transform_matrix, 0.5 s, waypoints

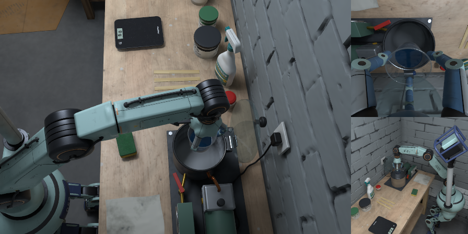R 570 117 244, 0 1 -100, 51 86 1, 80, tips 0 -50 146, 41 23 146, -41 23 146. Camera 446 -225 1166, 4 40 -91, 100 -7 2
matrix: -0.861 0.508 0.005 0.570 0.508 0.861 0.005 0.117 -0.001 0.007 -1.000 0.244; gripper: 0.080; thumb: 0.000 -0.050 0.146; index: 0.041 0.023 0.146; middle: -0.041 0.023 0.146

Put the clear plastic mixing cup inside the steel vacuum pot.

matrix: -0.866 0.501 0.005 0.568 0.501 0.866 0.011 0.115 0.001 0.012 -1.000 0.185; gripper: 0.067; thumb: 0.000 -0.041 0.146; index: 0.027 0.016 0.144; middle: -0.027 0.016 0.144
